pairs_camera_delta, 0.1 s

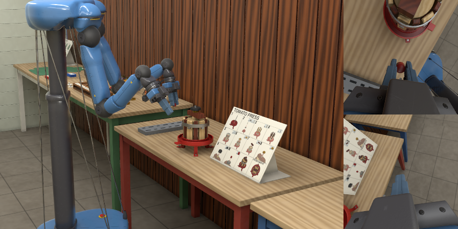R -10 -13 2396, 56 81 -18, -56 21 -80, 0. L 15 -64 2979, 19 98 5, -72 17 -68, 21. Base. Camera 1673, 0 -97 -25

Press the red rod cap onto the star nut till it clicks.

R: position x=+0 y=+0 z=+0 | L: position x=+40 y=-13 z=-48 rotation rx=+0.3 ry=-5.1 rz=-1.1 grip=-21 | base forward=+0 left=+0 turn_left=+0.0
